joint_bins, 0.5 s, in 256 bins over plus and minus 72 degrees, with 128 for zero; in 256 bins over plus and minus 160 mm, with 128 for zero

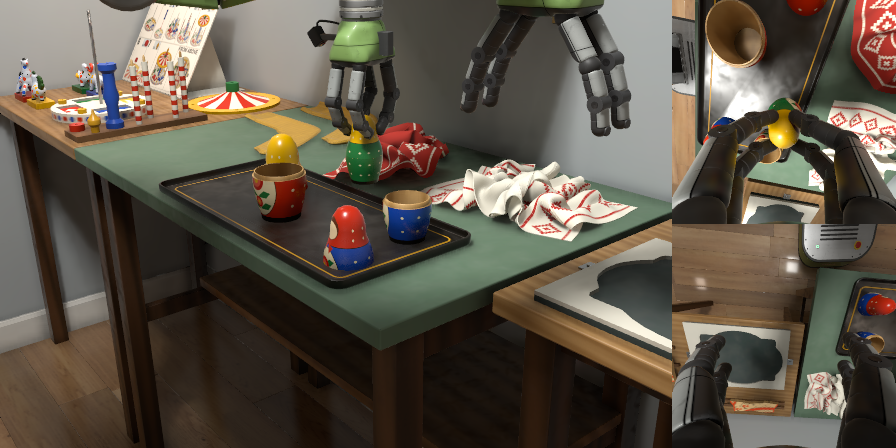R joints 21 -13 79 46 121 147 10, 480 -352 235, 0 0 -100, 0 100 0, 126, tips 18 -74 147, 18 74 147, -18 74 147, -18 -74 147. L joints -22 27 23 52 136 126 -14, 578 -2 143, 0 0 -100, 99 15 0, 10, tips 19 12 145, 18 -14 146, -18 -13 146, -18 14 146. Torso joints 798. Camera -162 -755 399, 63 69 -36, 73 -68 -3

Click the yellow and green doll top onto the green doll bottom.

128 128 128 128 128 128 128 255 128 128 128 128 128 128 128 128 128 128 128 128 117 139 116 130 127 130 217 0 128 128 128 128 128 128 128 128 128 128 128 128 128
